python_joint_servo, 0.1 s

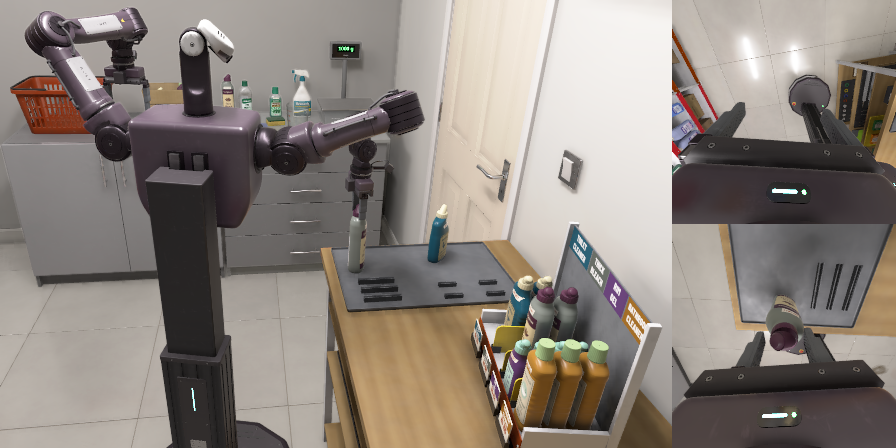R joints 14 115 -25 131 -66 12 12, 311 -401 216, 0 0 -100, -93 -38 0, 54. L joints -5 145 18 100 -84 55 116, 413 357 480, 0 0 -100, 0 -100 0, 110. Torso joints 925. Base. Camera -1242 -466 959, 89 8 -45, 10 -99 3
right.servo_j([0.241, 2.006, -0.444, 2.278, -1.159, 0.210, 0.213])
right.gripper.move(0.054)
left.servo_j([-0.092, 2.532, 0.312, 1.752, -1.463, 0.960, 2.018])
left.gripper.move(0.110)
torso.move(0.925)
base.move(0.000, 0.000, 0.000)

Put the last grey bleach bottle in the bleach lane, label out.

right.gripper.move(0.034)
